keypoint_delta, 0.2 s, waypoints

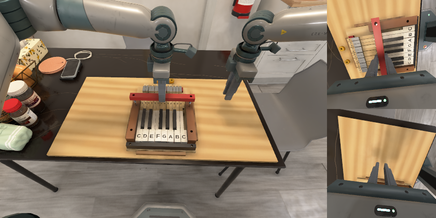R 256 453 436, 0 100 0, -3 0 -100, 19. L -5 437 414, 0 100 0, -4 0 -100, 23. Base. Head 2 51. Camera 565, 0 78 62, 100 0 0

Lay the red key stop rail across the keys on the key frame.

R500500500500500500500500500 L501501499500501523499500478 B501500500 E498500
